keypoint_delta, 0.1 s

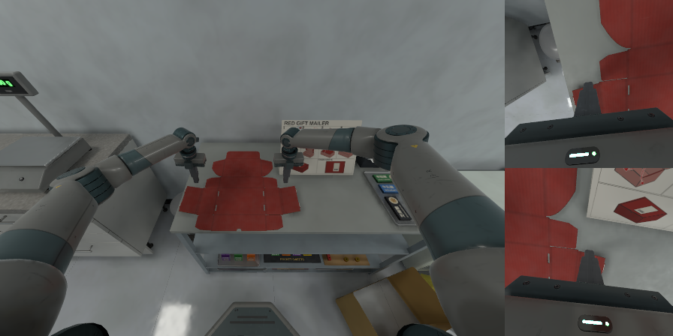R 171 659 564, 5 100 -1, 100 -5 0, 0. L -288 659 564, -5 100 -1, 100 5 -1, 0. Base. Head 0 45. Camera 716, 0 71 70, 100 0 0

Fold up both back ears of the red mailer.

R484533523495501503504500503 L516532522504501503495501503 B500500500 E501500
